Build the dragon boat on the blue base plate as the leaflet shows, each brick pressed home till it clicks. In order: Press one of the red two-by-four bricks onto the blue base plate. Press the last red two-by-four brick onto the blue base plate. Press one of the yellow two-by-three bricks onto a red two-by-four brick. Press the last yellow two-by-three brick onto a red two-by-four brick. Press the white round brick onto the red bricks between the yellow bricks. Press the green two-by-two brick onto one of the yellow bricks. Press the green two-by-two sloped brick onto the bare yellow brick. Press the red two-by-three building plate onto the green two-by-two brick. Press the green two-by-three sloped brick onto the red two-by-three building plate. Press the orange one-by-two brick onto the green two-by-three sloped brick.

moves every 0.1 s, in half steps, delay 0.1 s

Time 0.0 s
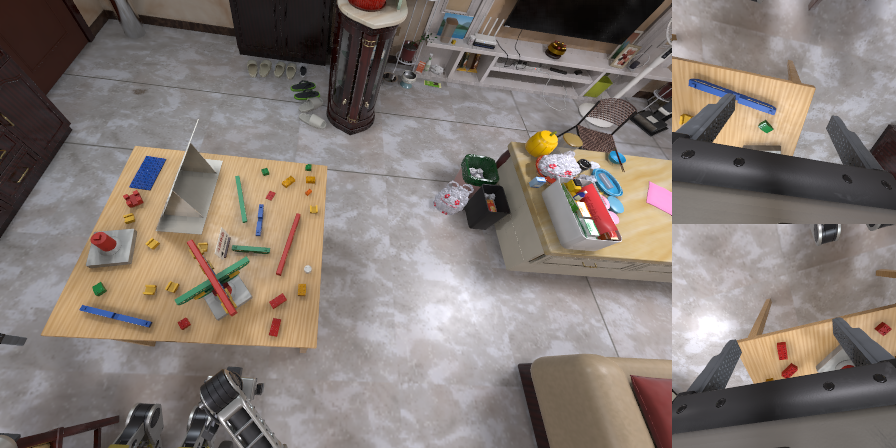C561 R457726248500600500400500507110e494703195 L295726278500600500400500507110e257671216

hold
L501498504502504499500
L503494510504512499493
L506490519507520499500
L508484528510528499495
L510482533512532498500
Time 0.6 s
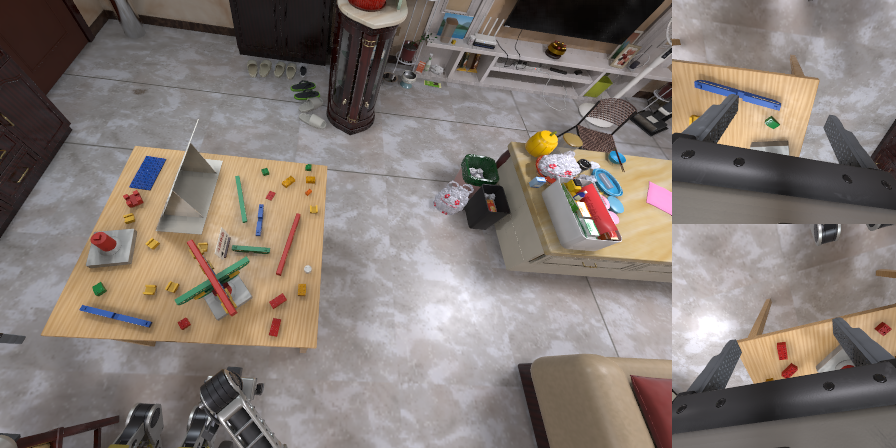C561 R457726248500600500400500507110e494703195 L296725280501600504402500518098e257671217

L510482533513534497495
L510482533514534498500
L510480533514534498496
L511480535512534498500
L511480535512536498495
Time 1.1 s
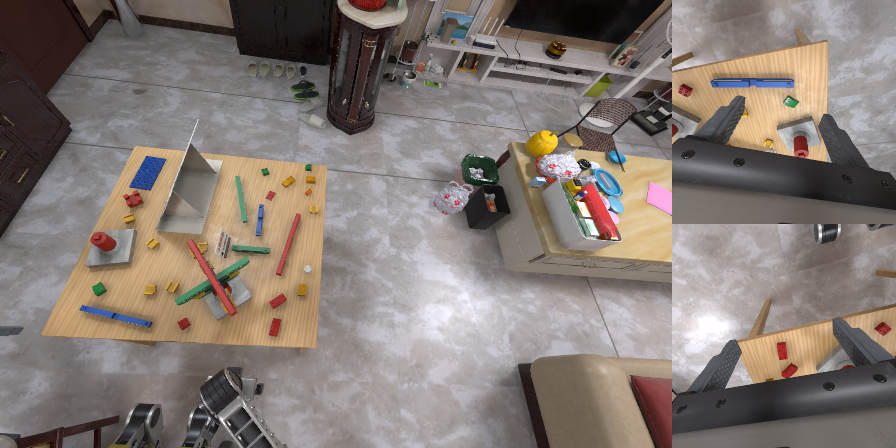C561 R457726248500600500400500507110e494703195 L299720289506599515412498547089e258672220

L510482533514536498500
L510480533514534498495
L510480533513534497500
L512480532513534497495
L512482532513534497500
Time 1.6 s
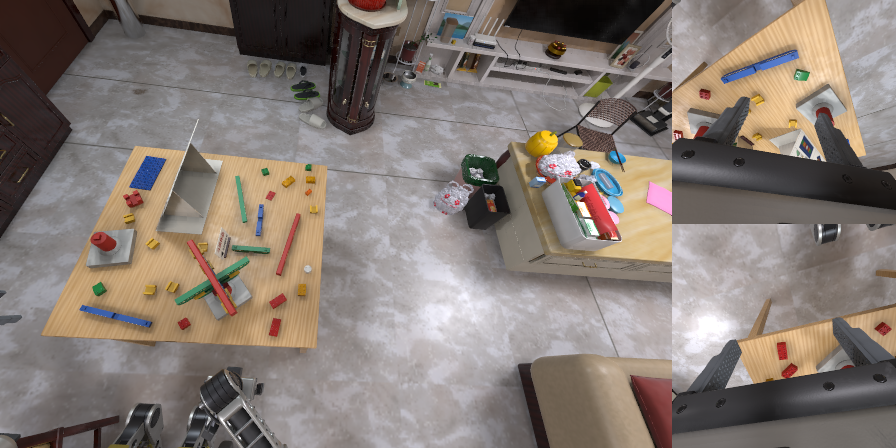C561 R457726248500600500400500507110e494703195 L302714299514596523432493573074e260673223

L512480532513534497495
L512480532513534500500
L512480532513534500495
L513480534513536497500
L512482532513536497495
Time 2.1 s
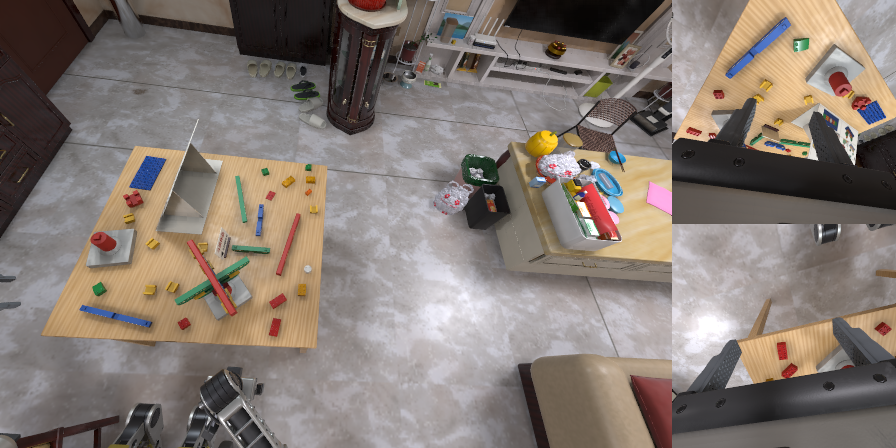C561 R457726248500600500400500507110e494703195 L305709307524593528458484589064e261675228

L512480532513534497500
L513480531514534498496
L513480531514534498500
L510480531513534497495
L512480529512534498500
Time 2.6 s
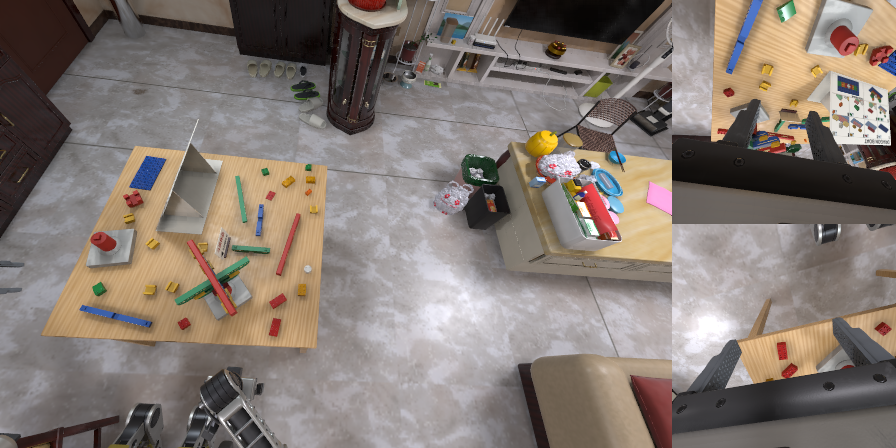C561 R457726248500600500400500507110e494703195 L308704315535589529488474596050e265677234

L512482529512534498500
L511484525512528498500
L507488518509522498500
L505492512506512500500
L501498504503504500503
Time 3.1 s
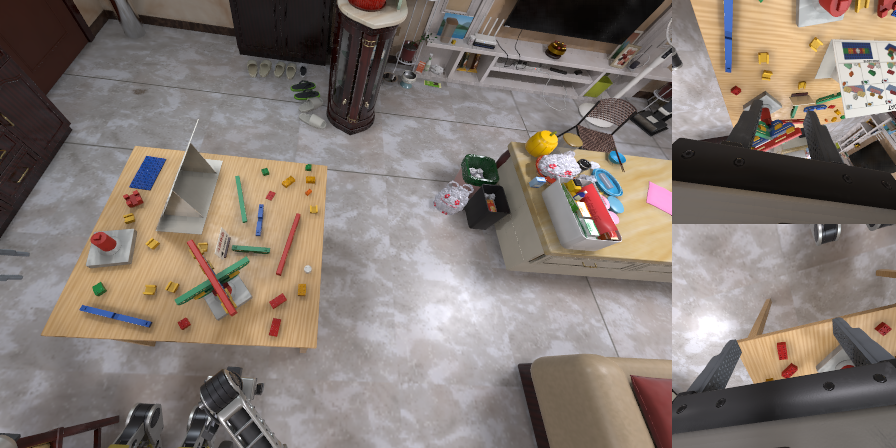C561 R457726248500600500400500507110e494703195 L311699322544586526512465593050e271678241

hold
L500500500500500500497
hold
hold
hold
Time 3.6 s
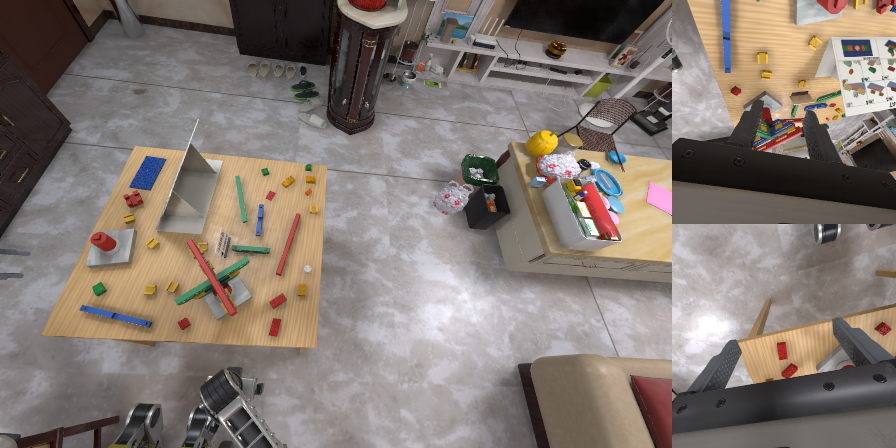C561 R457726248500600500400500507110e494703195 L311699322544586527512465593048e272678242

R507516515500500500492 L487508488497494503500
R514536532500502500476 L474518475495486507500
R522556550500504500500 L456528461491476511500
R526570565500504500460 L446536449489470515500
R528580573500504500500 L439540441485468516500
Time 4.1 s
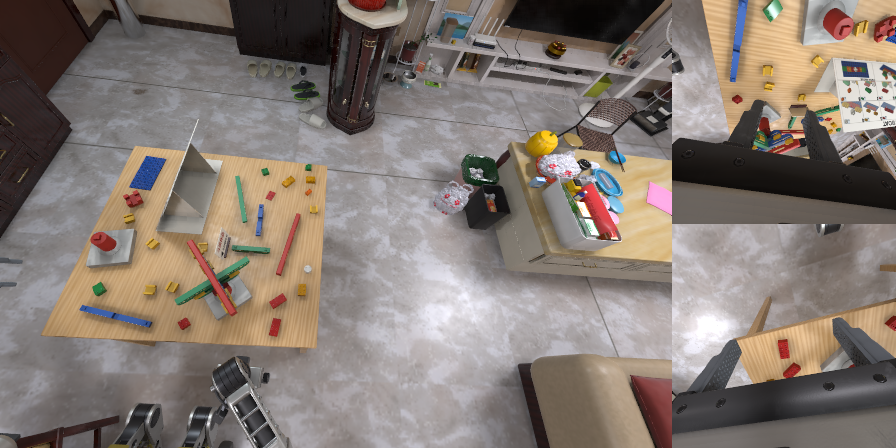C561 R460735256500600500400500509096e494705197 L304704316535589528502470595048e266678237

R528582576500506500472 L438540440485468516500
R525582576502506499500 L439540441483468514500
R525582576502506499496e486500546 L441538440482468513500
R524580577 L440538438481468511500
R524580577503504500500 L441540437481468511500
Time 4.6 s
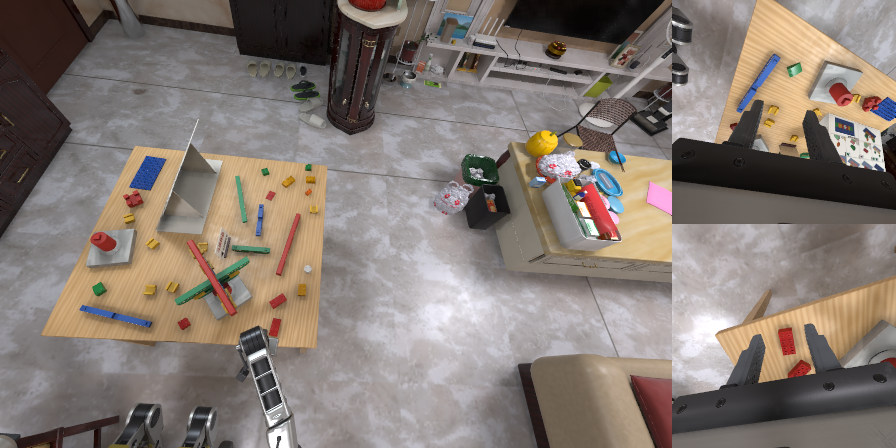C561 R467756275500600499401500514049e492706207 L288714300516596522477482596048e255680224

R521582577503506500500 L442540439481468511500
R521578574503506500500 L442538439479468510500
R517562559 L442538439478468508500
R511542541502502499500 L447536440480470507500
R504520523 L458528451484476506500
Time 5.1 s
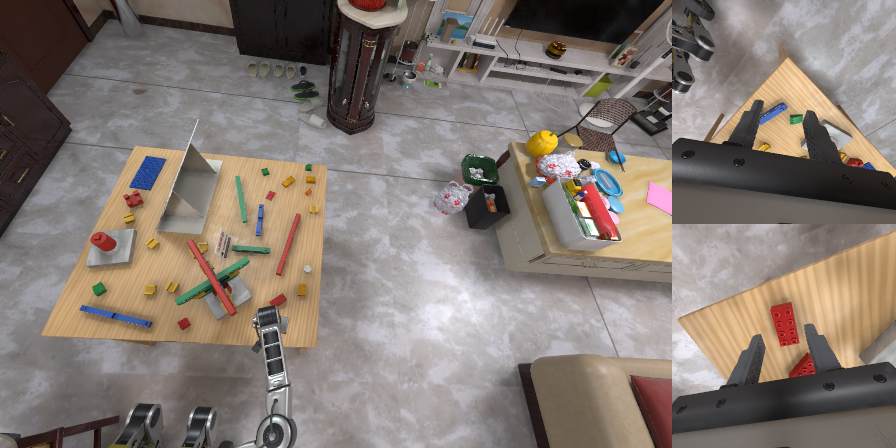C561 R473775293500600499402500517049e485710222 L273725284503600507450496587048e247686215

L470520465488484505500
R501500502 L484510482494492502500
hold
R500500500
hold
R500502500
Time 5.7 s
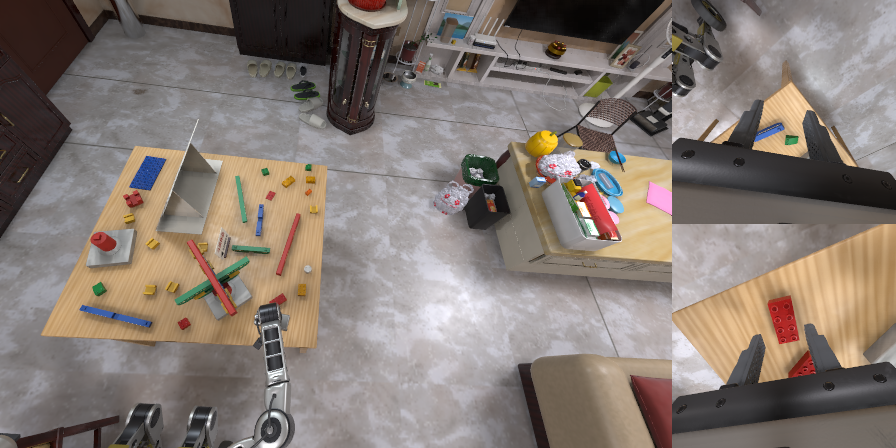C561 R473777295500600500402500518049e484711224 L267729277500600500442500581048e244690211

R499512498
R499526498
R499538498
R499544498
R500540500
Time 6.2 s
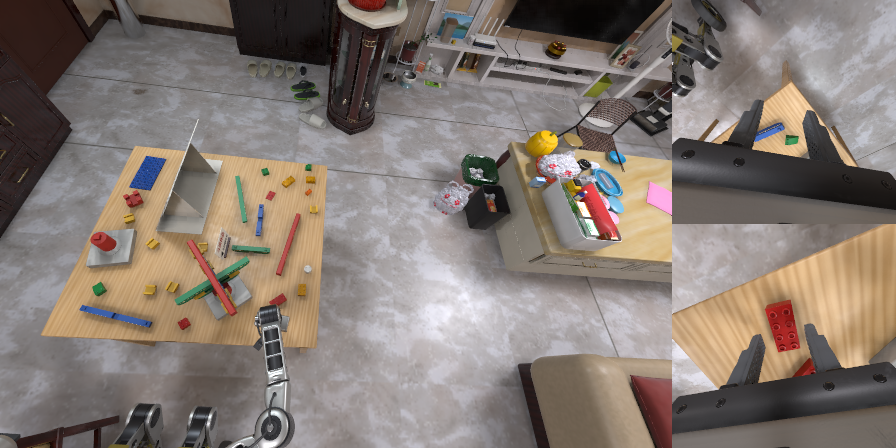C561 R473783295500600500402500518049e484713225 L267728277500600500442500581048e244690211

R500530500e495504510
R498516501
hold
hold
R500500500498500501460
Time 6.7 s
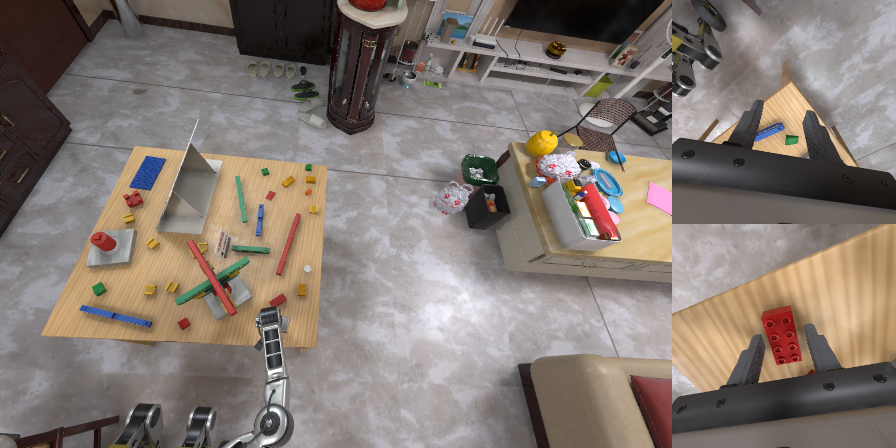C561 R472788295500600500402500518049e483714226 L267728277500600500442500581048e244690211

R500500500498500501460
R500500500500500500466
hold
R502498499
R500480500
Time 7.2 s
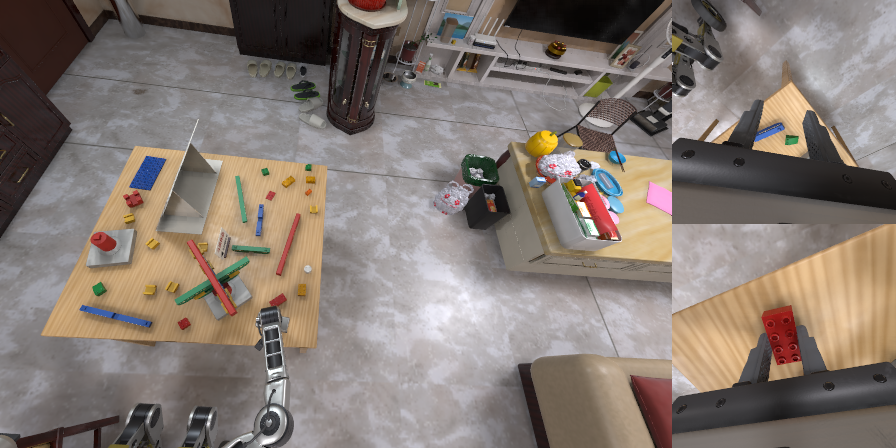C561 R473788295500600500402500518031e483714226 L267728277500600500442500581048e244690211

R500458500500502500500
R500436500500510500500
R500426497500520500500
R499422490500528500500
R503424482500532500500
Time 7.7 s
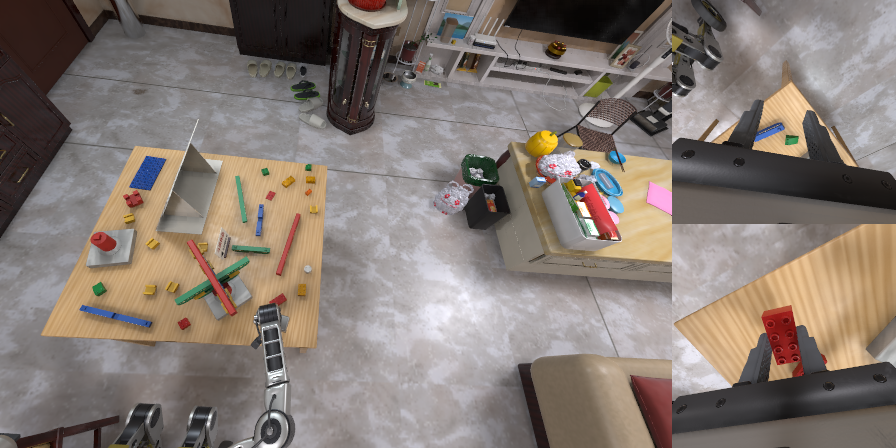C561 R473774294500600500404500528031e484710224 L267728277500600500442500581048e244690211

R505434478498534501500
R503444476498534501500
R502444475500536500500
R504440473500536500500
R504438471500536500500
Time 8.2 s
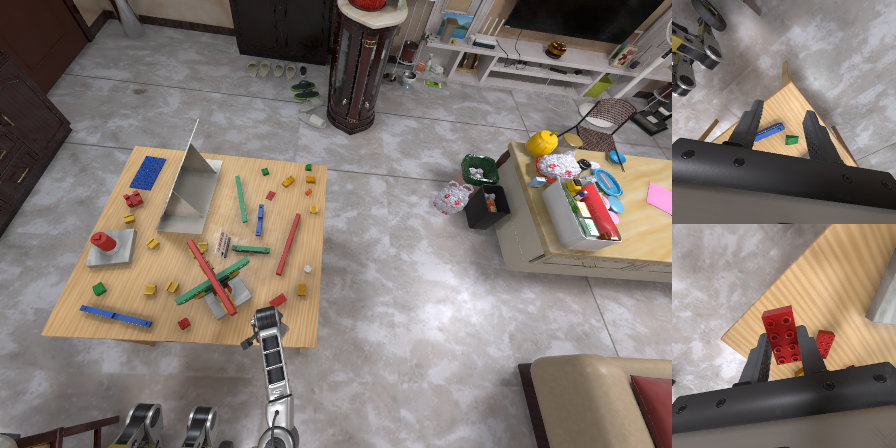C561 R473757288500600501418500557031e487705218 L267728277500600500442500581048e244690211

R505438469497536500500e506478476
R505436469497536500500
R504436471500536500500
R504438471500536500500
R504440471500534500500
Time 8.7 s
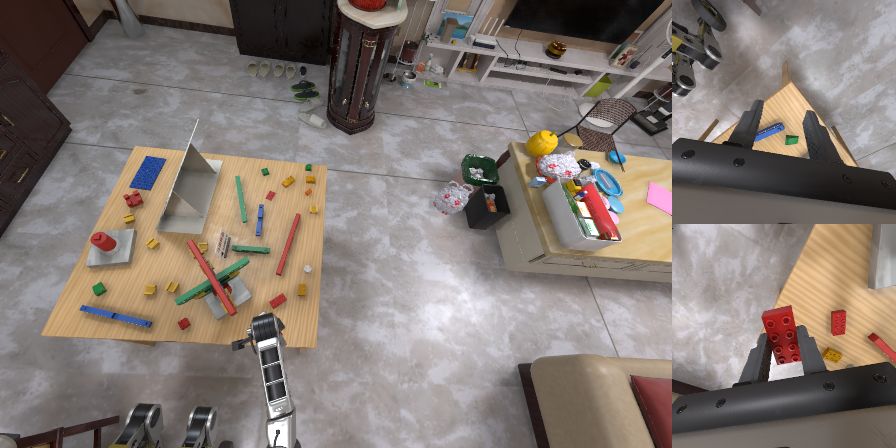C561 R474740280500600500441500581031e489701211 L267728277500600500442500581048e244690211

R503452476500526500500
R501468483498518501500
R501484492497510500500
hold
hold
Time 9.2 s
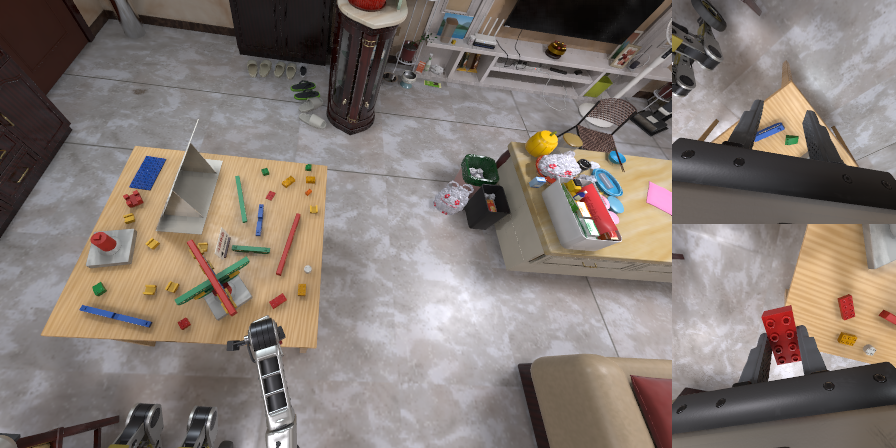C561 R475731275500600500457500590031e490698208 L267728277500600500442500581048e244690211

hold
R501496502 L500496500
R500486500e500482497 L500486500e500490503
R500468500e500464497 L500468500e500472503
R500454500e500454497 L500454500e500458503
R500446500e498452501 L500446500e501450502
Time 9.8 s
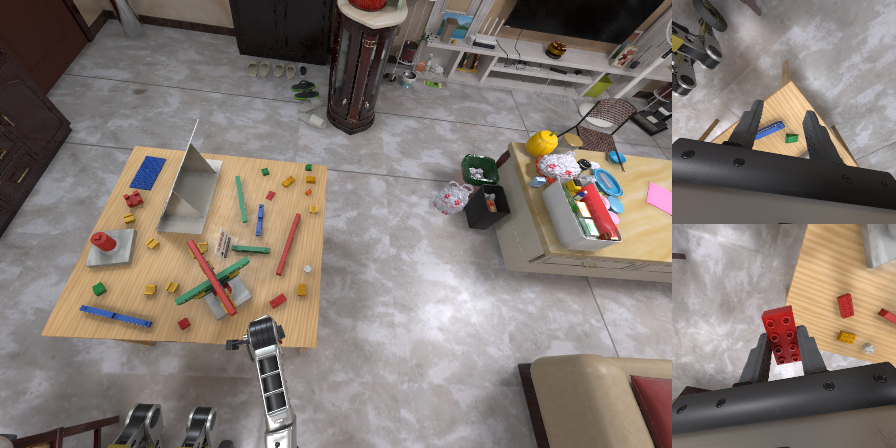C561 R475727275500600499457501590031e489695208 L267725277500600500442500581048e244687211

R500448500e500454500 L500450500e501452502
R500452500e500454500 L500452500e501452502
R500454500e500454500 L500454500e501454502
R500456500e502456499 L500456500e501456502
R500460500e502458499 L500460500e500458500
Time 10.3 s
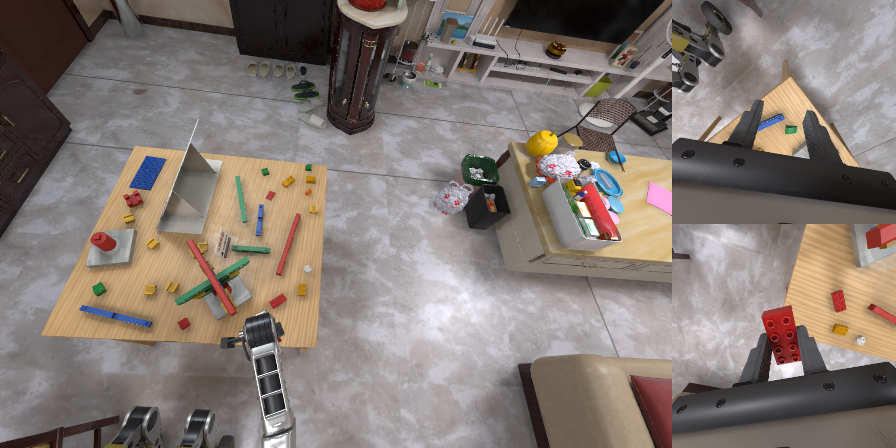C561 R475714275500600499457500590031e489682209 L267711277500600500442500581048e244674211

R500470500e502460496 L498468501e498462501
R500484500e502474496 L498482501e497476500
L500496500
hold
hold
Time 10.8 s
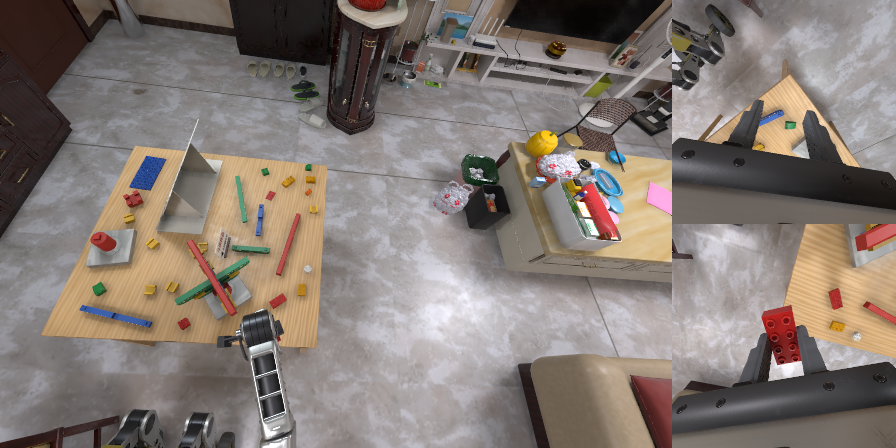C561 R475707275500600499457501590031e489674208 L267705278500600500442500581048e244667211

hold
hold
B500500498
B501500492
B503500485
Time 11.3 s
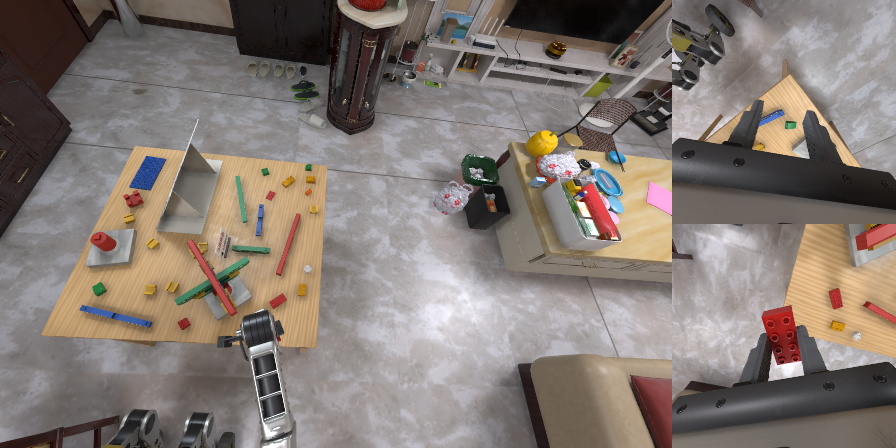C561 R475707275500600499457501590031e489674208 L268705278500600500442500581048e244667212

B505500478
L501500502 B506500471
B507500464
R502500499 B508500457
B509499451
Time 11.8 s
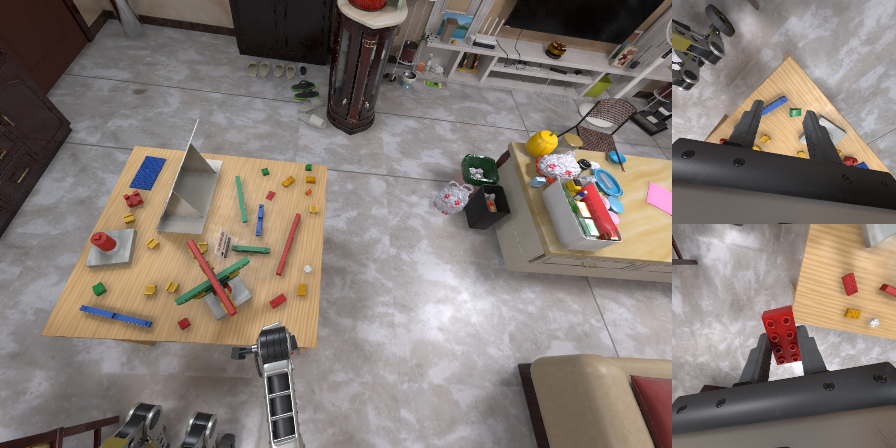C561 R485707266500600500467500594031e492674199 L279705290500600500451500587048e248667225

R502500499 L501500502 B510499446
B511499440
B512500435
B513499430
B513499427
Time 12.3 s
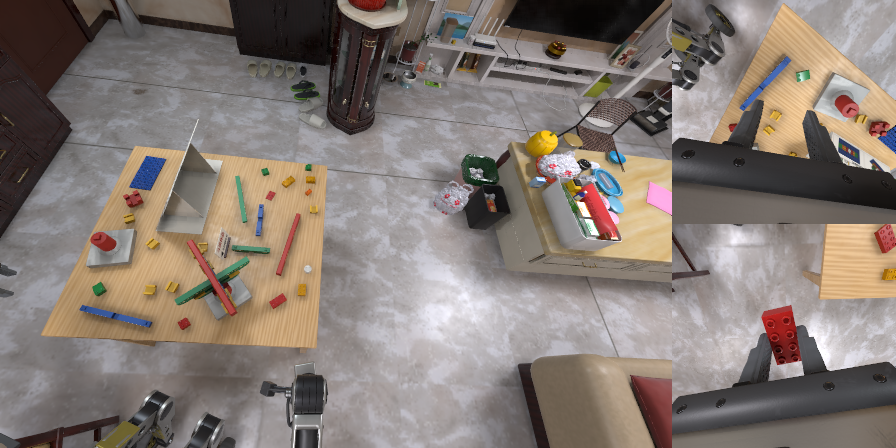C561 R503707243500600500488500599031e495674178 L307705312500600500471500596048e262667254

R502500499 L503500500 B514499423
B515499420
B515499417
B515499416
B516499415
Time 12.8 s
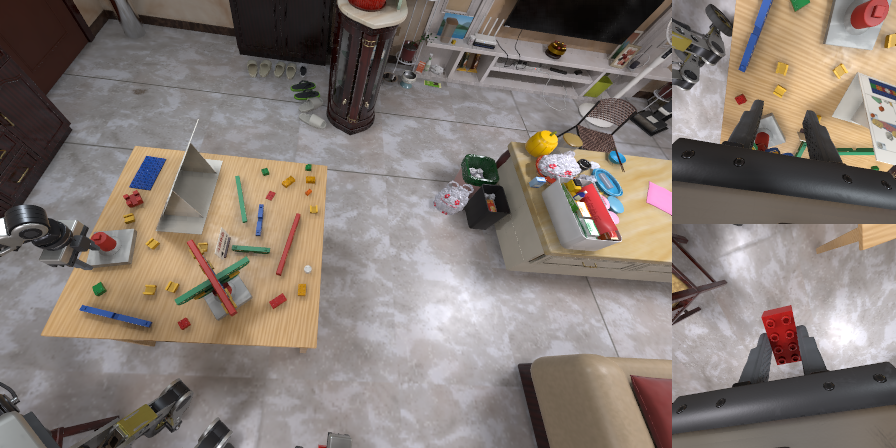C561 R519707207500600500517500599031e492674148 L352705331500600500500500600048e290666287

B516499414
B516498414
B516498415
B516499416
B515499418
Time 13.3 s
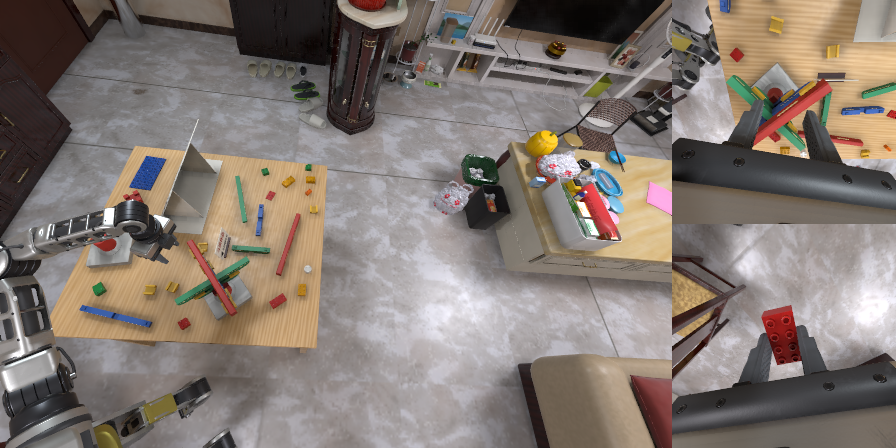C561 R523707166500600500547500588031e479674117 L403705335500600500531500595048e331666313

B515499420
B514499423
B513499427
B513499431
B512500436
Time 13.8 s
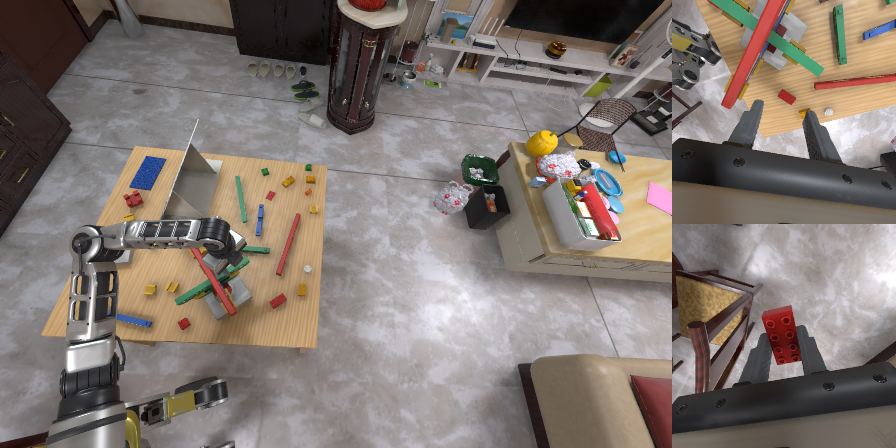C561 R516707129500600500570500571031e459674095 L448705325500600500557500582048e374666325

B511500441
L498500501 B510499447
B509499452
R501500502 B508500458
L498500501 B506500465
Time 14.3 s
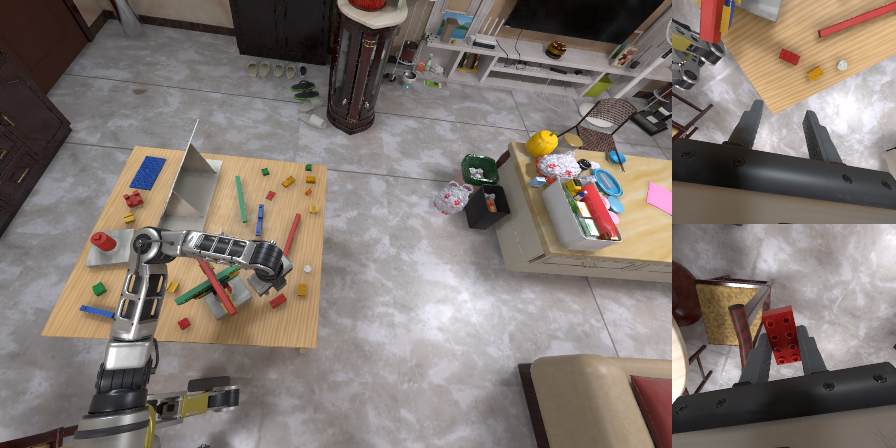C561 R504707105499600500583500556031e441674082 L478705311500600500572500569048e407667325

B505500472
R500500500 B504500479
B503500486
R501500502 L498500501 B501500493
B502500498
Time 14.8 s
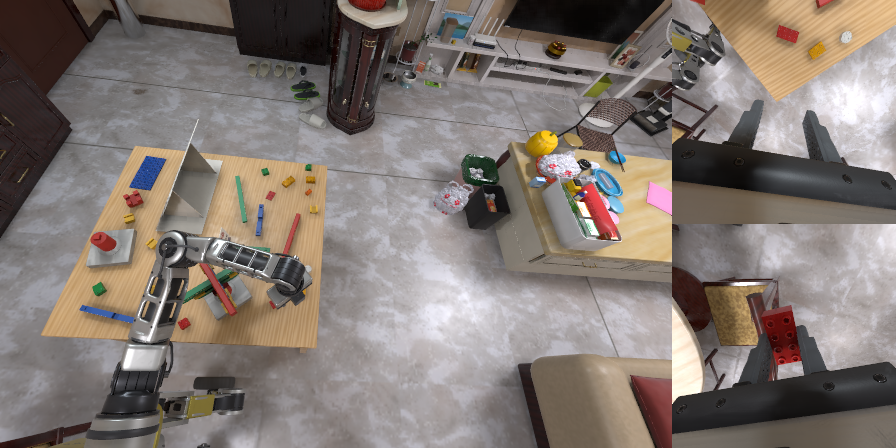C561 R498707096499600500588500548031e432674078 L489705303500600500578500563048e421667323

B507500500
B514500501
B521500501
B528500501
B534500500
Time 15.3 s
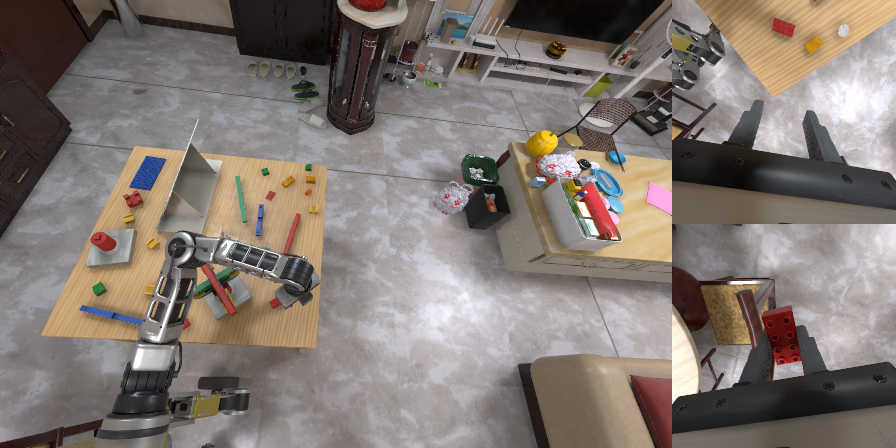C561 R505707096500600500587500548031e437674078 L495705304500600500578500563048e427667323

B540500501
B545500501
B551500501
B556500501
B560500502
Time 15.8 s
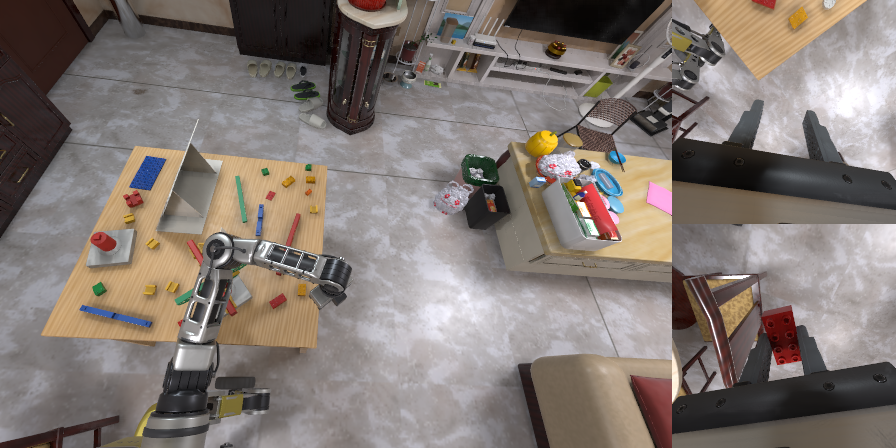C561 R529707096500600500587500549031e460674078 L519705304500600500578500563048e448667323

B563500502
B566500502
L500500500 B569500501
B572500501
B574500502
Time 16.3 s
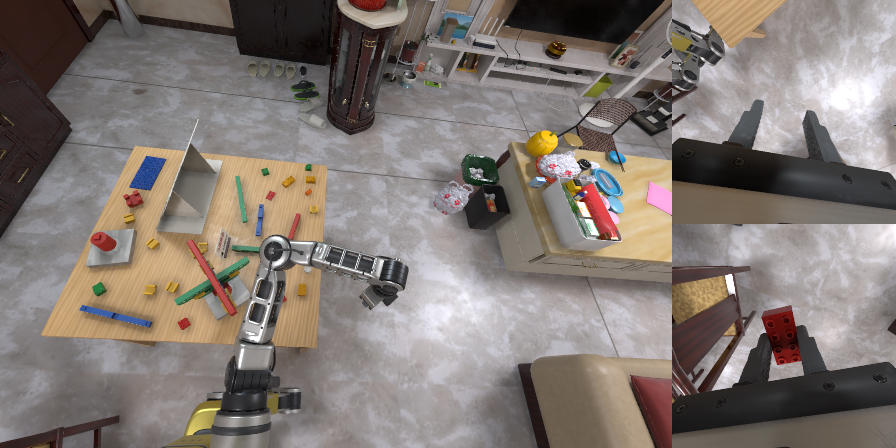C561 R568707096499600500587500549031e503674078 L557705304500600500577500564048e489667323

B574500502
B574500502
B574501502
B574501502
B572500502
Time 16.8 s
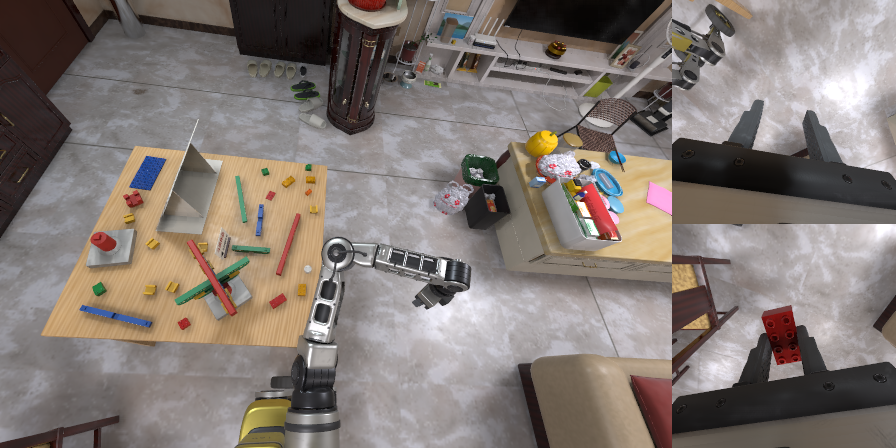C561 R605707097499600500587501550031e535674078 L592705305500600500577500564048e520667323

B569500502
B566500501
B563500501
B560500502
B555500502
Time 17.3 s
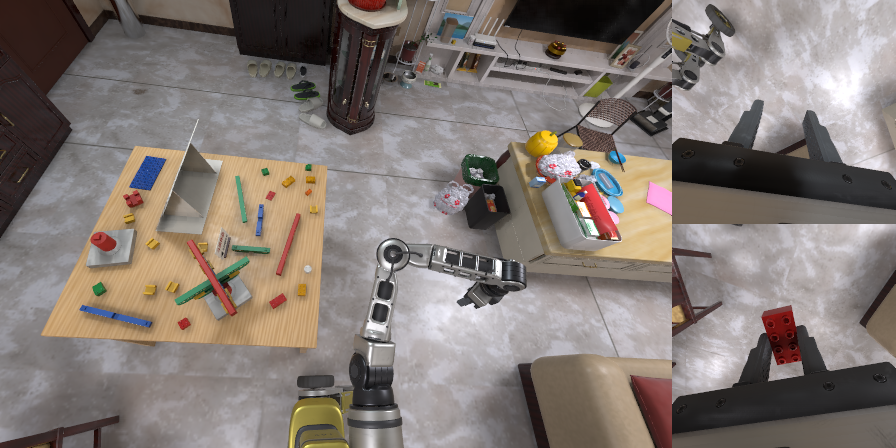C561 R642707098499600500586501550031e572674079 L627705305500600500576500565048e556667323

B550500501
B545500501
B539500501
B533500501
B527500500
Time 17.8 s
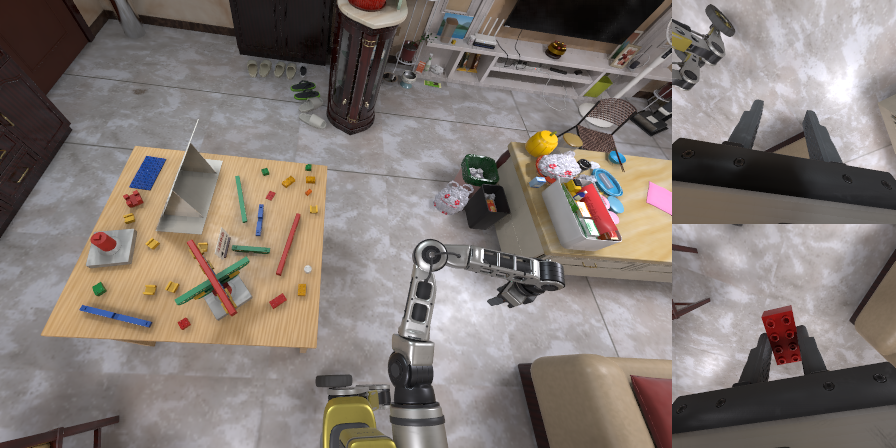C561 R667707099499600500586501551031e599674079 L651705306500600500576500565048e582667324

B521500500
B514500500
B507500501
B502500503
B501500508
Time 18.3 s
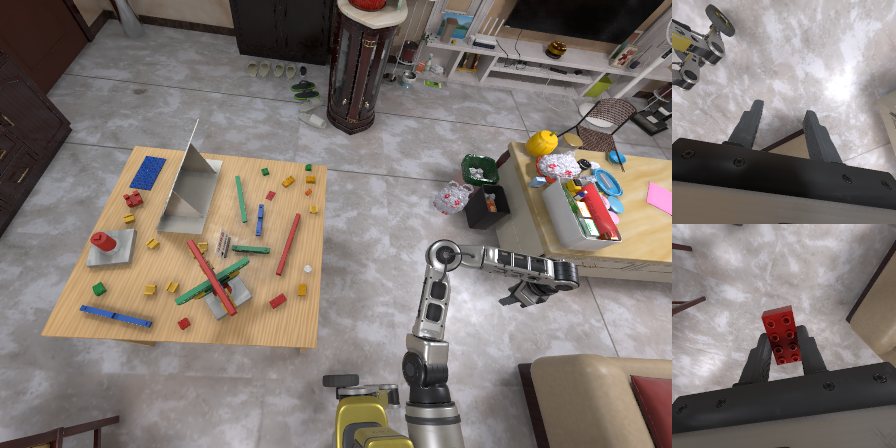C561 R675707099499600500586501551031e609674079 L659705306500600500576500565048e591667324

B502500515
B504500523
R501500502 L500500503 B506500531
R501500502 B507500538
R503500503 B508500545
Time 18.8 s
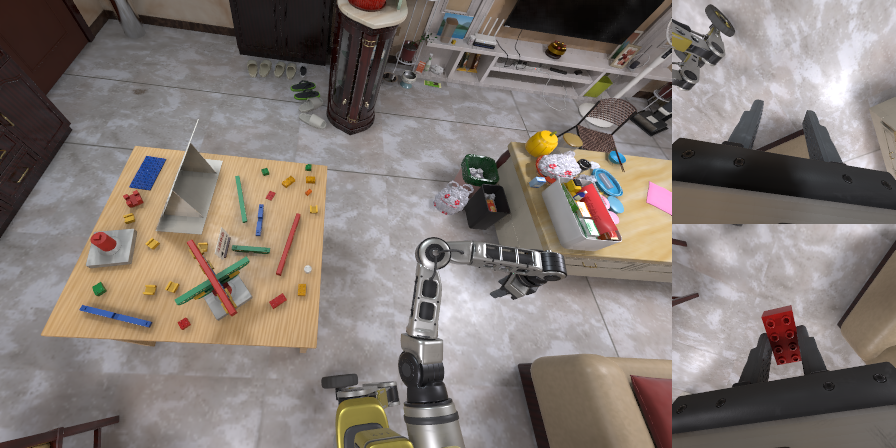C561 R684707108499600500582500558031e618674082 L652705314500600500570500571048e584667326

L498500501500498500500 B509501552
B510501558
B511501563
B512500568
R500500500502500499500 B513500573
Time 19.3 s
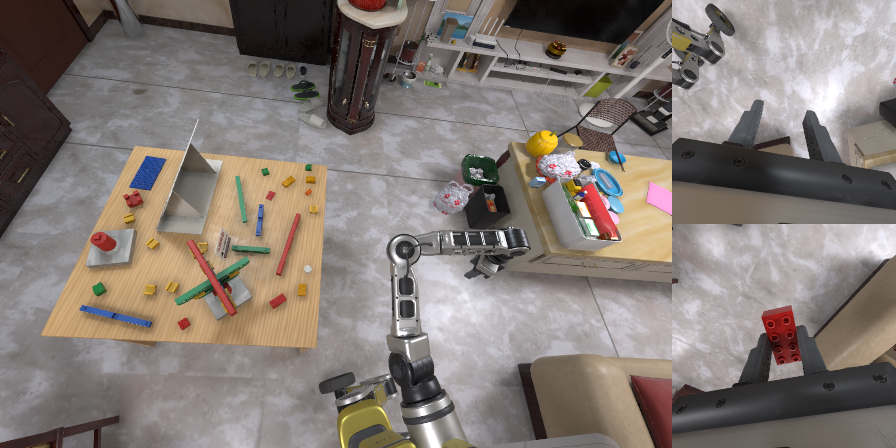C561 R706707136499600500568501573031e646674096 L631705330500600500553500585048e564667327

R501500502 B513501577
B513501580
L498502501 B514501582
B515501584
B515502585
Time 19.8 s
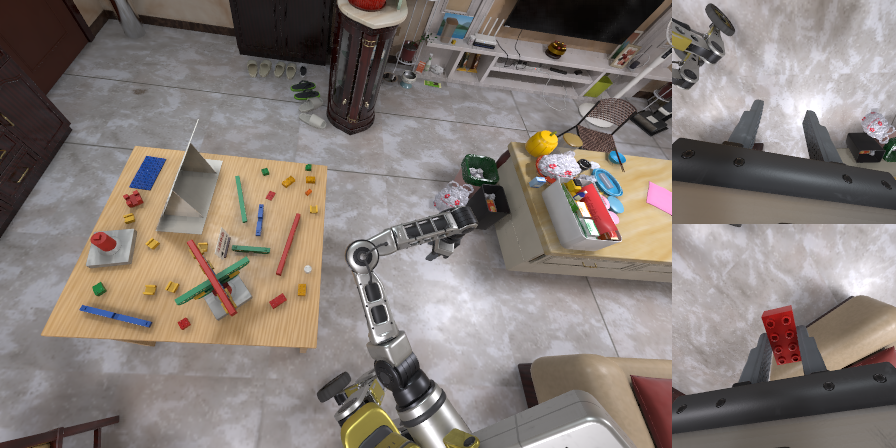C561 R726707181500600500544500590031e679674124 L598705344500600500527500596048e535667323

B514502585
B514501585
L499498498 B514501584
B514501582
L500500500 B514501579
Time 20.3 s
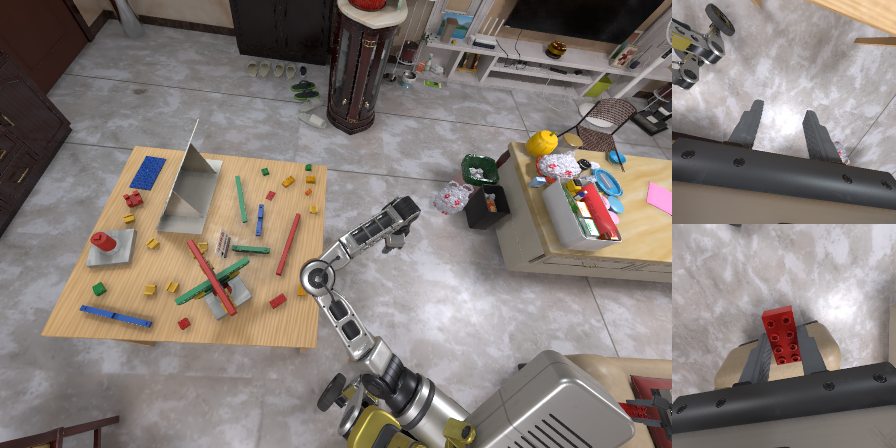C561 R732707233500600500514500599031e705674164 L559705349500600500495500600048e505667308

B513501576
B512501572
B511500567
B511500562
B510500556
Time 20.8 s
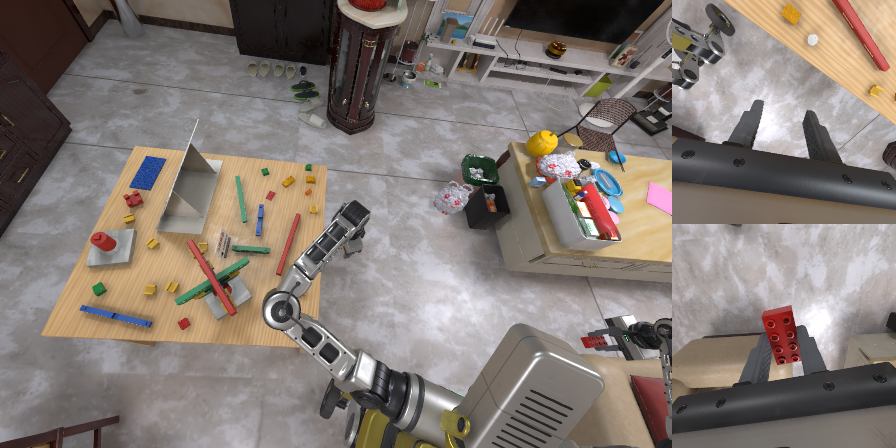C561 R723707277500600500487500599031e716674205 L526705343500600500469500595048e485667289

L501500502 B509501550
R500500497 B507501543
B506500537
L502500499 B505500529
B504500521
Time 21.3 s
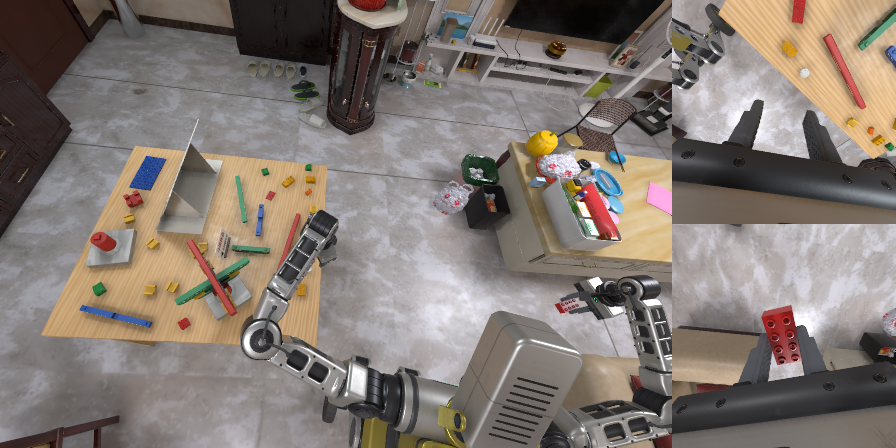C561 R713707302500600500471500596031e717674231 L507705335500600500454500589048e475667274

L501500502 B502500513
R500500497 L501500502 B501500506
hold
R502500499
L500500500
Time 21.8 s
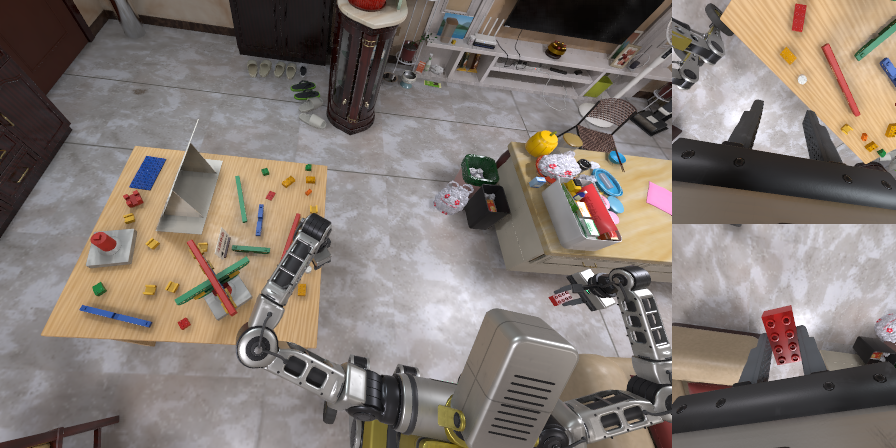C561 R710707306500600500467500595031e717674238 L504705333500600500451500587048e473667270

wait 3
L497500500500498500500
L494502500500494500500
L492504499501490502500
L487504500501486502500e498498491
L483504499501480502500e498494488
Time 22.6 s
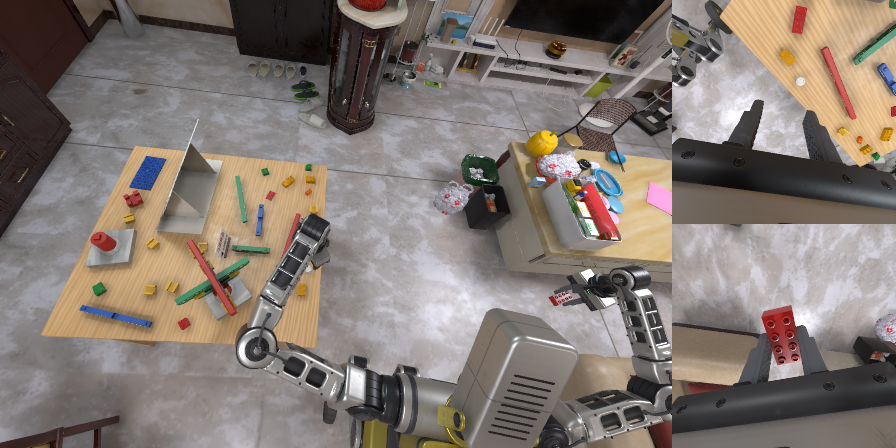C561 R710707306500600500467500595031e717674238 L503705333500600501446499584048e473667270

L479506497501476502500e495498488
L476508497501472502500e493502485
L471510496501468502500e494502484
L468512496503464500500e493504482
L466514494503460500500e492504481
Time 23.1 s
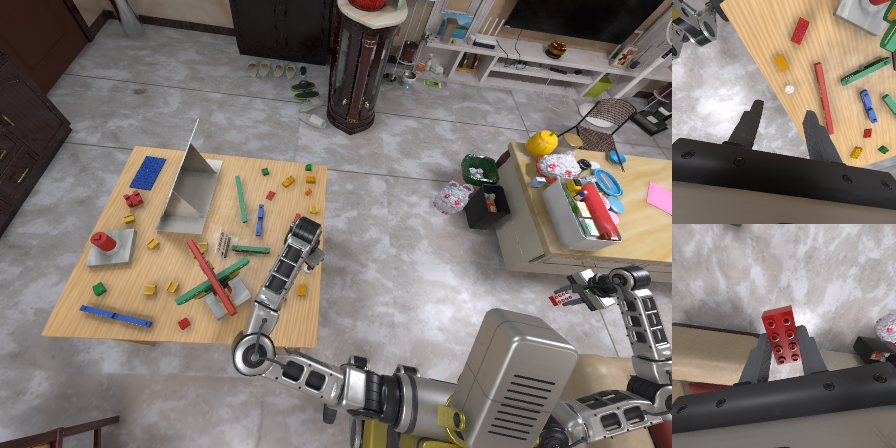C561 R710707306500600500467500595031e717674238 L496707332498600502427497568048e471667266

L465516493503456500500e492506481
L462520493504454502500e491508477
L461522491503452500500e492508478
L461524488502450499500e491510477
L461528488502446499500e491512477
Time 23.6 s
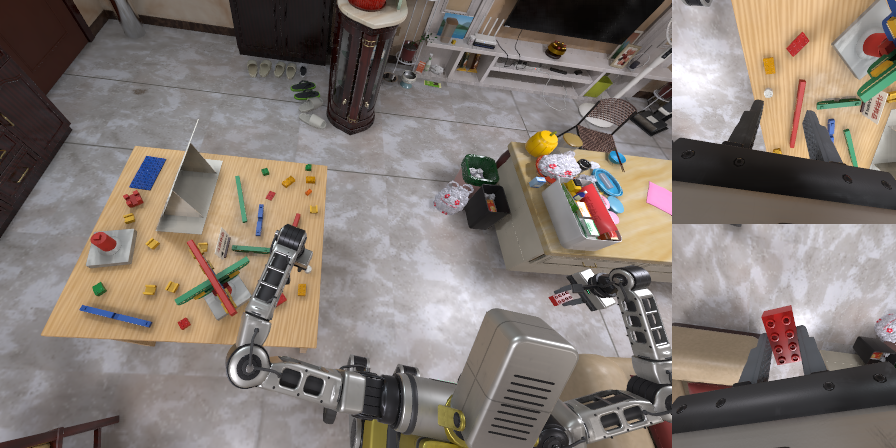C561 R710707306500600500467500595031e717674238 L486712330497600504405496532048e469669260

L461532488502444499500e491514477
L463536487502444499500e490518479
L466540487502442499500e490520479
L470542486502442496500e490522479
L473544486502440496500e492522481
